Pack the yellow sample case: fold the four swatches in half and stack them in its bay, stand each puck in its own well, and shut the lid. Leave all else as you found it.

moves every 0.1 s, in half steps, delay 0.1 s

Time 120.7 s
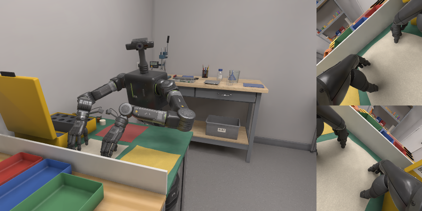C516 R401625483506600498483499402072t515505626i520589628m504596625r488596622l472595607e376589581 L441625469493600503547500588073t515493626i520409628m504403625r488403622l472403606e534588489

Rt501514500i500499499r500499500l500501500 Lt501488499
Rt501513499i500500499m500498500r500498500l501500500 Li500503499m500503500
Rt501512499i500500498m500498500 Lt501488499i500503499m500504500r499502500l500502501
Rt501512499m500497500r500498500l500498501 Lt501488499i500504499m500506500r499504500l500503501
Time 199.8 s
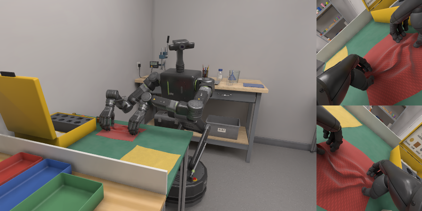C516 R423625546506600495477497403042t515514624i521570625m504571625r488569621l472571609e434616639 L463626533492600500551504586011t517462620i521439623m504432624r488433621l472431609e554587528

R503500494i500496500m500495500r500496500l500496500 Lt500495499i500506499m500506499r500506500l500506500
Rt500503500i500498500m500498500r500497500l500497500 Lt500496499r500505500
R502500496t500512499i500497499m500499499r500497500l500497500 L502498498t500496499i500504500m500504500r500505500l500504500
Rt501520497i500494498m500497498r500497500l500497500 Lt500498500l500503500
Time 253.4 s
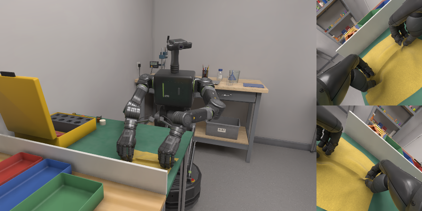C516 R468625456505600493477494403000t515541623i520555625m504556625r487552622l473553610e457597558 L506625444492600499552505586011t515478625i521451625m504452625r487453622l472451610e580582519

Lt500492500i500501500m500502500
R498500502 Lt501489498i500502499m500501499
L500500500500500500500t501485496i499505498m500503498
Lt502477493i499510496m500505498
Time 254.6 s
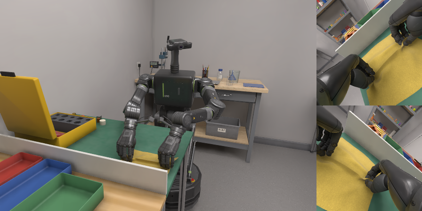C516 R468625456506600493477495403000t515541623i520555625m504556625r487552622l473553610e457597558 L506625444492600500552505586000t515464624i520452625m503456624r487453622l472451610e580582519

Li499512495
hold
R498498502 L500494502
R498492502 L500490502
R498486502 L500484502
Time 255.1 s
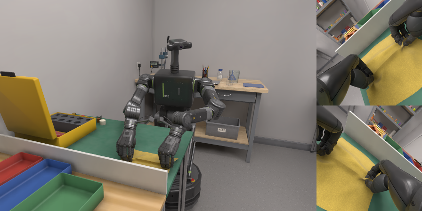C516 R468625456505600493477495403000t515541623i520555625m504556624r487552622l473553610e457597558 L506625444492600500552505586000t514465624i517452625m503455624r487453622l472451610e580581519

R500480502 L500480502
R500476504 L500478502
R502476504 L502478504
R500476502 L502478504
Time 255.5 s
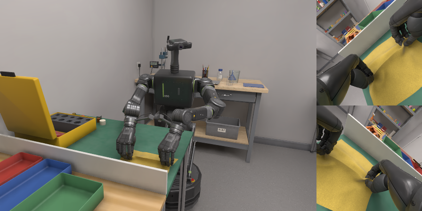C516 R468621456505600493477495403000t515541623i520555625m504556624r487551622l473553610e457596558 L506620444492600500552505586000t514465624i517452625m503455624r487453622l472451610e581580518

R500478502 L500478502
R500478502 L500480502
R500482502 L500482502
R500488502 L500486502
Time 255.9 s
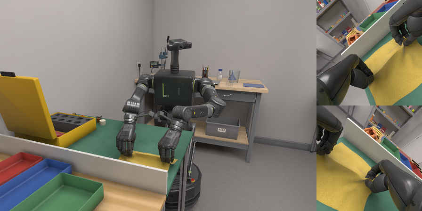C516 R468617455506600493477494403000t515541623i520555625m504556624r487551622l473553610e457594557 L506617443492600500552505586000t514465624i517452625m503455624r487453622l472451610e581578518

hold
hold
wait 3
R496498504
hold
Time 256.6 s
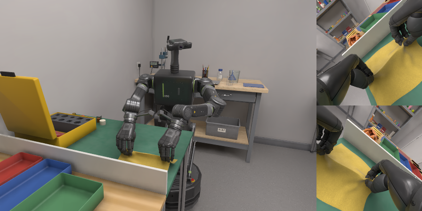C516 R468617456505600493477495403000t515541623i520555625m504556624r487551622l473553610e457593557 L506616443492600500552505586000t514465624i517452625m503455624r487453622l472451610e580578518

hold
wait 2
R500490504 L502490504
R500482504 L500484504
R500476502 L500478502
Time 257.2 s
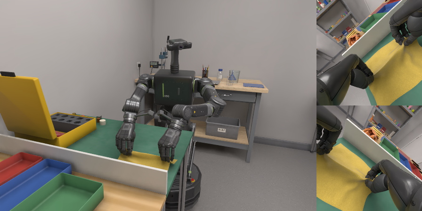C516 R467616456506600493477495403000t515541623i520555625m504556624r487551622l473553610e457593557 L506616444492600500552505586000t514465624i517452625m503455624r487453622l472451610e581577518

R500478502 L500478502
R500480502 L500478502
R500480504 L500480504
R500486504 L500486504
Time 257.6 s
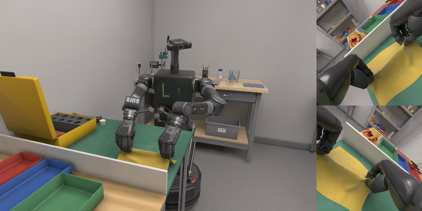C516 R467612456505600493477495403000t515541623i520555625m504556624r487551621l473553610e457591556 L506612443492600500551505586000t514465624i517452625m503455624r487453622l472451610e580575518

hold
hold
hold
R498486502 L500486502
R498474504 L500474504
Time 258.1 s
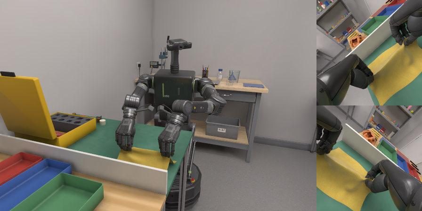C516 R467611456506600493477495403000t515541623i520555625m504556624r487551621l473553610e456591556 L506611444492600500552505586000t514465624i517452625m503455624r487453622l472451610e580575518

R498466504 L498466504
R497466506 L497466506
R497466506 L497464506
R497462506 L497462506
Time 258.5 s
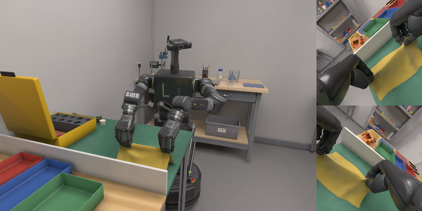C516 R467605456506600493477495403000t515541623i520555625m504556624r487551621l473553610e456587555 L506605444492600500552505586000t514465624i517452625m503455624r487453622l472451610e580572517

R495460508 L495460508
R495460510 L495460508e492474499
R493464509 L495464510
R493464509 L495464508
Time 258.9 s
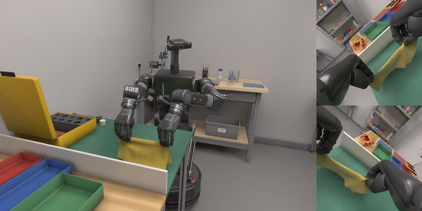C516 R466598457506600493477495403000t515541623i520555625m504556624r487551621l473553610e455584554 L505597445492600499552505586000t514465624i517452625m503455624r487453622l472451610e579567517

R491470509 L493470511
R491472509 L491470511
R491472511 L491474513
R491472513e486486501 L491474513
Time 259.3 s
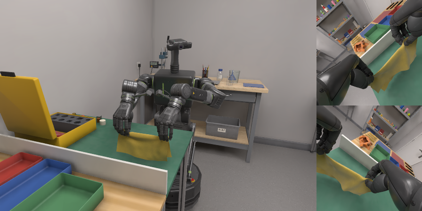C516 R464592458506600493477495403000t515541623i520555625m504556624r487551621l473553610e454582554 L503591446492600500551505586000t514465624i517452625m503455624r487453622l472451610e578564517

R488474515500498500500 L488474517
R484476514 L486474519500498500500
R484474516500498500500 L484474520
R482472518500498500500 L483474524500498502500
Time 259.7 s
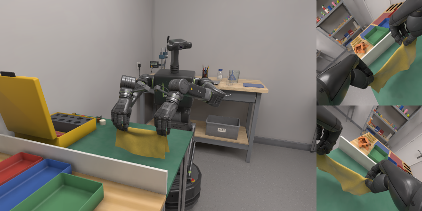C516 R461587461506600493478495403000t515541623i520555625m504556624r487551621l473553610e451580555 L500586450492600499551505586000t514465624i517452625m503455624r487453622l472451610e577562517

R482474520498496500500 L483474526500496502500
R482476522498496502500 L483474526
R480478522500496502500 L481476530498496500500
R478476522500494502500 L479478532498494502500
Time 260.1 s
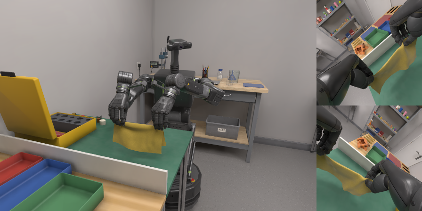C516 R458582465505600492480493402000t515541623i520555625m504556624r487551621l473553610e447580556 L497582454491600499549505587000t514465624i517452625m503455624r487453622l472451610e576560517

R477476524 L478478534500494502500
R475478526498494500500 L478478536500494502500
R473480527500494502500e468494515 L476478538500494502500
R471480527500492502500e460490518 L474482540500494502500
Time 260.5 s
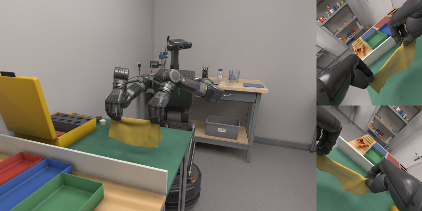C516 R453578469505600492484493402000t515541623i520555625m504556624r487551621l473553610e442580558 L493578461489599498545507589000t514465624i517452625m503455624r487453622l472451610e575559517

R471480529498492502500e464492516 L472482541500494502500e486486503
R471484529498492502500e472502515 L474484542498492502500
R473484529498494502500e474502515 L474482542498492502500
R473486529500494502500e476502514 L474486542500492502500
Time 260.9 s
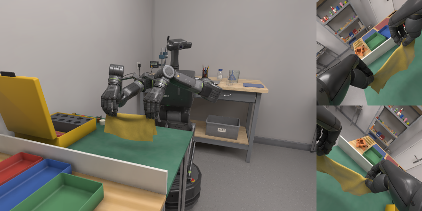C516 R447575474503600491489491401000t515541623i520555625m504556624r487551621l473553610e435579562 L487575469488599496540508591000t514465624i517452625m503455624r487453622l472451610e572556518

R471486529500492502500 L471486543500492502500
R471488531500492502500 L471488543500492502500
R471488531498492502500 L473490544500492502500
R471490529498492502500 L473492544500492502500
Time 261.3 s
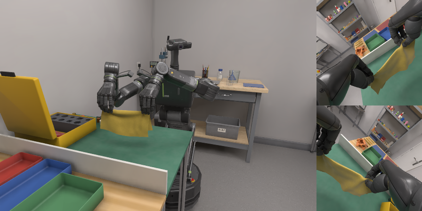C516 R441573480503600491494491401000t515541623i520555625m504556624r487551621l473553610e430580565 L481572477487599495535509593000t514465624i517452625m503455624r487453622l472451610e568555519

R471492529498492502500 L473492544498492502500
R473492529500492502500 L473492544498494502500
R473492529500492502500 L476492542500492502500
R473494527500492502500 L476492540500492504500
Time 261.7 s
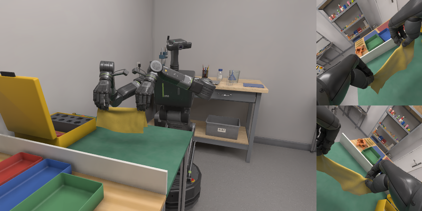C516 R434571486502599489500489401000t515541623i520555625m504556624r487551621l473553610e425581569 L475571485486599493530511595000t514465624i517452625m503455624r487453622l472451610e563554520

R475496526498494502500 L476496538500492504500
R477496524498494502500 L478496536498494502500
R480496522500494502500 L480496534498494502500
R482494520500494502500 L483496530e479490508
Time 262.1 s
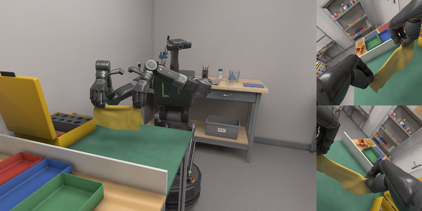C516 R429571491501599488505488401000t515541623i520555625m504556624r487551621l473553610e421583573 L469571493484598492524512596000t514465624i517452625m503455624r487453622l472451610e557553522

R490496515 L492498519500496500500
L499498508
R502498502500500500500
hold
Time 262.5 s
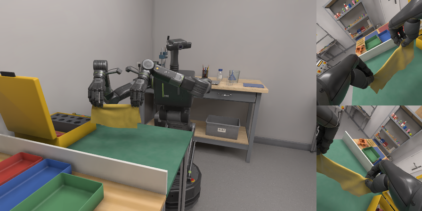C516 R426571493501599488507488401000t515541623i520555625m504556624r487551621l473553610e420583574 L467571496485598491522512597000t515465624i517452625m503455624r487453622l472451610e556552522

hold
hold
hold
R504496500
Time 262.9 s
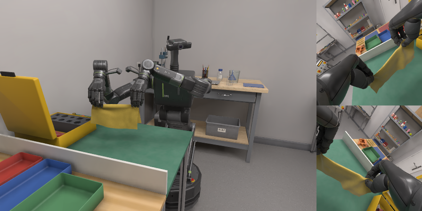C516 R426571493501599488507488401000t515541623i520555625m504556624r487551621l473553610e420583574 L467571496485598491522512597000t515465624i517452625m503455624r487453622l472451610e556552522

L506498501
hold
hold
hold
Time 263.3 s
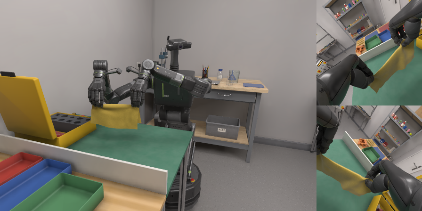C516 R427571493501599488507488401000t515541623i520555625m504556624r487551621l473553610e420583574 L468571496484598491522512597000t515465624i517452625m503455624r487453622l472451610e556552522

hold
hold
hold
hold
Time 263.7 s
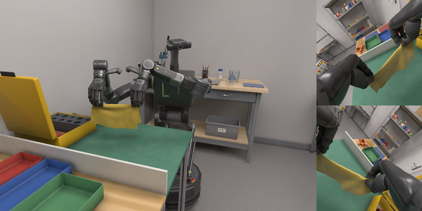C516 R427571493501599488507488401000t515541623i520555625m504556624r487551621l473553610e420583574 L468571496485598491522512597000t515465624i517452625m503455624r487453622l472451610e556552522

B502499498
B507493489
B517484475
B527474459
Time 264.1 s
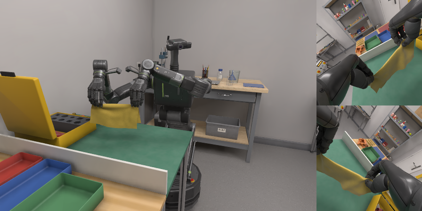C516 R423570494500599488505488401000t515541623i520555625m504556624r487551621l473553610e415583575 L464570496484598492524512596000t515465624i517452625m503455624r487453622l472451610e549552519

B535465447
B541458437
R498498504 B544454432
B544455432
